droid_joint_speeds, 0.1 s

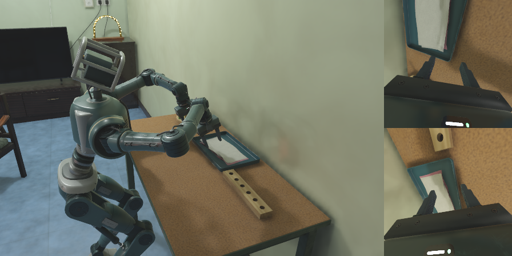R joints 110 53 -96 107 -92 83 -38, 504 -233 942, 35 1 -94, -94 -3 -35, 60. L joints 108 14 -93 94 88 -87 -9, 489 -2 941, 34 0 -94, -94 -3 -34, 60. Torso joints 261. Base. Camera -61 -1359 1613, 34 84 -43, 93 -37 1

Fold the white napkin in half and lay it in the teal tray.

[0.14, 0.03, 0.15, -0.04, 0.40, 0.32, -0.04, 0.45, 0.10, 0.03, 0.20, 0.02, 0.29, -0.21, 0.01, 0.45, -0.001, 0.000, 0.000, 0.00]
